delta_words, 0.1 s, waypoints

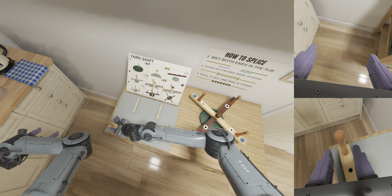R -200 772 178, -69 65 33, 43 0 90, 38. L -593 761 132, 3 74 67, 97 13 -18, 94. Camera 888, 0 90 43, 100 0 0

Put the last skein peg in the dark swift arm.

R left 9 down 11 away 5 tipaway 0 L right 0
